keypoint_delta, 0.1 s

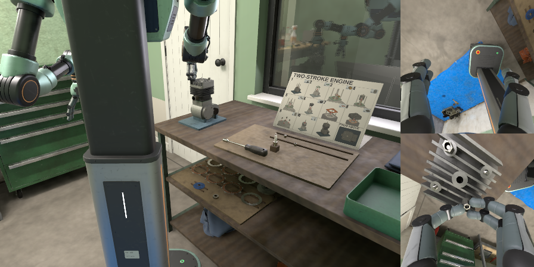R -45 304 1422, 0 100 -1, -24 -1 -97, 4, tips 0 -12 130, 12 12 131, -12 6 131. L -485 369 1070, 0 100 0, 100 0 -2, 126, tips 0 75 145, 12 -74 147, -12 -74 147. Base. Camera 540, -1 40 92, 100 2 0

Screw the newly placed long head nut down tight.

R500500500500501496502501505t500515490i500487493m500492493 L500500500500500500500500500
